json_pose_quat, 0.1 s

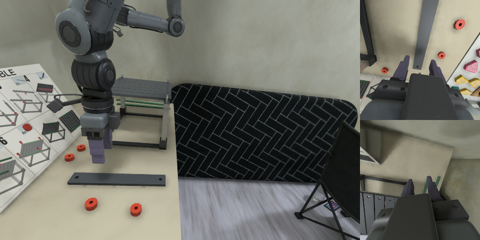R 372 -312 302, 20 -10 -98, -1 -100 10, 36. L 392 279 102, 0 0 -100, 36 93 0, 54. Base. Camera 393 688 381, -44 -80 -40, -89 44 12
{"right": {"position": [0.372, -0.312, 0.302], "rotation": [0.049, 0.994, 0.001, 0.098], "gripper": 0.036}, "left": {"position": [0.392, 0.279, 0.102], "rotation": [0.002, -0.184, -0.983, -0.001], "gripper": 0.054}, "base": [0.000, 0.000, 0.000]}

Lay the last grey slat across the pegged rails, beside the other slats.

{"left": {"position": [0.393, 0.281, 0.099], "rotation": [0.001, -0.184, -0.983, -0.002]}}
